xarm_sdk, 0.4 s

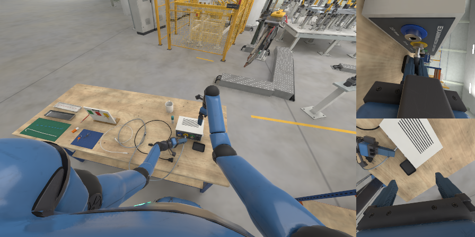R 632 -57 295, 1 1 -100, 87 -50 1, 94. L 571 54 65, 55 -80 -24, -1 -29 96, 12. Base. Camera 102 16 916, 62 12 -77, 20 -98 0
right.set_servo_cartesian([632.3, -57.0, 295.0, 179.6, -0.7, 60.0])
right.set_gripper_position(850)
left.set_servo_cartesian([570.8, 54.2, 65.1, 104.0, -9.5, 31.9])
left.set_gripper_position(106)
base.move(0.0, 0.0, 0.0)

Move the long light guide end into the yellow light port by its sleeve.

right.set_servo_cartesian([634.1, -57.3, 293.8, 179.7, -0.6, 60.0])
left.set_servo_cartesian([595.0, 53.8, 64.9, 104.0, -9.7, 32.5])
left.set_gripper_position(0)
